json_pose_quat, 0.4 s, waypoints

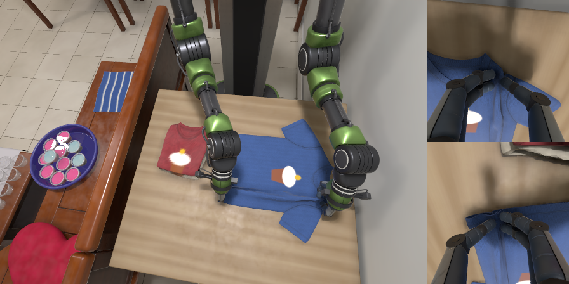R 616 20 776, 1 0 -100, -100 -5 -1, 7, tips 0 -12 143, 12 12 144, -12 12 145. L 597 350 776, 0 0 -100, 100 3 0, 8, tips 0 13 143, 12 -13 145, -12 -13 145. Camera 754 80 1559, -35 -15 -92, -20 98 -9
{"right": {"position": [0.616, 0.020, 0.776], "rotation": [0.002, -0.725, 0.689, -0.002], "gripper": 0.007, "thumb": [0.000, -0.012, 0.143], "index": [0.012, 0.012, 0.144], "middle": [-0.012, 0.012, 0.145]}, "left": {"position": [0.597, 0.350, 0.776], "rotation": [0.002, -0.695, -0.719, -0.001], "gripper": 0.008, "thumb": [0.000, 0.013, 0.143], "index": [0.012, -0.013, 0.145], "middle": [-0.012, -0.013, 0.145]}}

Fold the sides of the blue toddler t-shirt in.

{"right": {"position": [0.615, 0.019, 0.773], "rotation": [0.001, -0.725, 0.689, -0.001], "gripper": 0.032, "thumb": [0.000, -0.026, 0.146], "index": [0.012, 0.024, 0.148], "middle": [-0.012, 0.024, 0.148]}, "left": {"position": [0.597, 0.350, 0.775], "gripper": 0.031, "thumb": [0.000, 0.024, 0.146], "index": [0.012, -0.023, 0.147], "middle": [-0.012, -0.023, 0.147]}}
